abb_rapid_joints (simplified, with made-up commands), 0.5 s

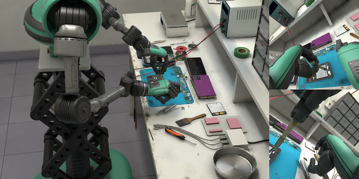R joints -7 32 -49 108 112 50 -86, 398 -94 815, 62 1 -79, 79 2 62, 16, tips 17 25 106, 17 68 107, 6 44 74, -10 41 66, -21 39 60. L joints 29 21 -71 118 -9 -105 83, 353 4 889, 6 3 -100, -96 -27 -7, 4, tips 14 -38 124, 24 -57 125, 6 -58 125, -10 -43 56, -22 -42 51. Torso joints 340. Base. Camera 75 -1509 1888, 9 81 -58, 99 -12 -1
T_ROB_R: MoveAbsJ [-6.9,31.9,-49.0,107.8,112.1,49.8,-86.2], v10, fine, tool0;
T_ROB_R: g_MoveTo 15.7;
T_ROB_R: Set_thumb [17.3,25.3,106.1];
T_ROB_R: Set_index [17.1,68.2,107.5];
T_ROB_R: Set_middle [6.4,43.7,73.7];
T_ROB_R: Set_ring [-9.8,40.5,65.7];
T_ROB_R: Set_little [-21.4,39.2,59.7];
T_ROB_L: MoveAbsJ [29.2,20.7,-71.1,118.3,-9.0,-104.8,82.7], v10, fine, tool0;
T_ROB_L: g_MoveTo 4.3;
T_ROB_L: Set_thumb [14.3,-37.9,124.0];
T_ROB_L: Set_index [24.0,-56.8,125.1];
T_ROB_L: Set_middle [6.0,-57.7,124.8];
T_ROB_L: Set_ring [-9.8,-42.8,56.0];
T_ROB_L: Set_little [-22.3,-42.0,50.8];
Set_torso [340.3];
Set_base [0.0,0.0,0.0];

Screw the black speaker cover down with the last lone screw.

T_ROB_R: Set_thumb [17.4,24.8,106.7];
T_ROB_R: Set_index [17.3,68.3,107.9];
T_ROB_R: Set_middle [6.4,43.7,73.8];
T_ROB_R: Set_ring [-9.8,40.6,65.9];
T_ROB_R: Set_little [-21.3,39.4,59.5];
T_ROB_L: MoveAbsJ [29.2,20.7,-71.7,118.1,-9.9,-104.9,82.9], v10, fine, tool0;
T_ROB_L: g_MoveTo 0.0;
T_ROB_L: Set_thumb [15.2,-44.7,122.1];
T_ROB_L: Set_index [22.9,-52.8,123.2];
T_ROB_L: Set_middle [6.1,-54.7,123.6];
T_ROB_L: Set_ring [-9.8,-42.9,55.9];
T_ROB_L: Set_little [-22.1,-42.1,50.7];
Set_base [-0.1,0.0,0.0];
